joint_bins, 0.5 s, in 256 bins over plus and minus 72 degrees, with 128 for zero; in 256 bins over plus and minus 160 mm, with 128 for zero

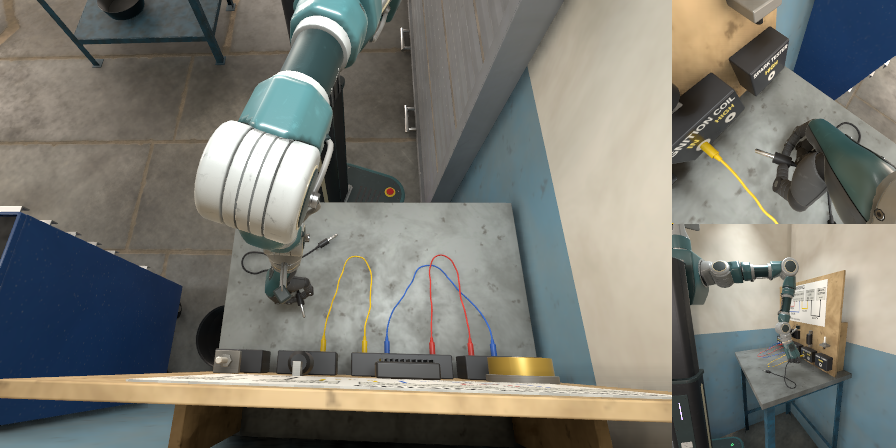R joints -31 102 -68 112 -14 -30 -94, 67 -535 885, 54 -2 -84, -75 -48 -46, 3, tips 18 34 106, 20 58 107, 7 45 63, -10 43 56, -22 41 51. Torso joints 867. Base. Camera 232 -627 1705, -18 32 -93, 93 36 -5

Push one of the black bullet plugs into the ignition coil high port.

136 125 125 116 127 141 152 0 128 128 128 128 128 128 128 128 128 128 128 128 128 128 128 128 128 128 128
